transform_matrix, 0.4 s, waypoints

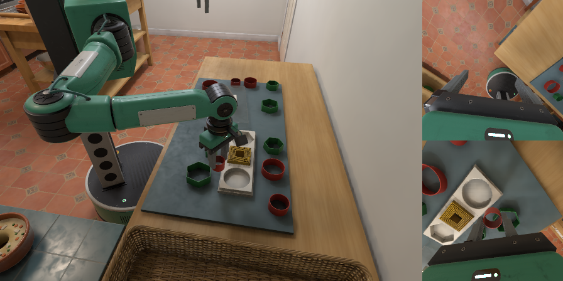R 268 -681 904, 0 0 -100, -92 -38 0, 41. L 602 292 1081, 0 0 -100, 0 -100 0, 110. Base. Camera 42 -1161 1448, 29 69 -66, 92 -39 0
right matrix: 0.382 -0.924 -0.004 0.268 -0.924 -0.382 0.000 -0.681 -0.001 0.004 -1.000 0.904; gripper: 0.041
left matrix: 1.000 0.000 -0.002 0.602 0.000 -1.000 0.000 0.292 -0.002 0.000 -1.000 1.081; gripper: 0.110
base: 0.000 0.000 0.000

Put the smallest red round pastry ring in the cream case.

right matrix: 0.382 -0.924 -0.006 0.313 -0.924 -0.382 -0.004 -0.713 0.002 0.007 -1.000 0.888; gripper: 0.036
left matrix: 1.000 0.000 -0.001 0.602 0.000 -1.000 -0.001 0.293 -0.001 0.001 -1.000 1.080
base: 0.000 0.000 0.001
